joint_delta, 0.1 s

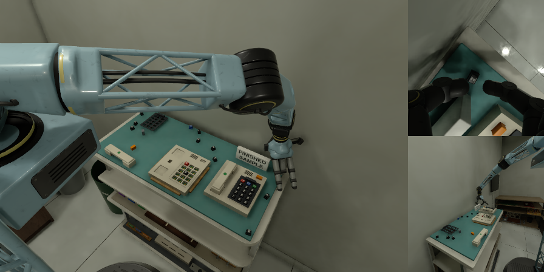R joints 54 94 37 57 111 -44 -28, 709 -520 47, 2 -15 -99, -89 -45 5, 19, tips 0 -22 158, 30 125 157, 0 20 160, -30 125 157. Torso joints 905. Base. Camera -98 -452 896, 69 25 -68, 37 -93 3

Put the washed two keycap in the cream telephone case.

R495513500484499502496501t500500500i500499500m500500500r500500500 B500500500
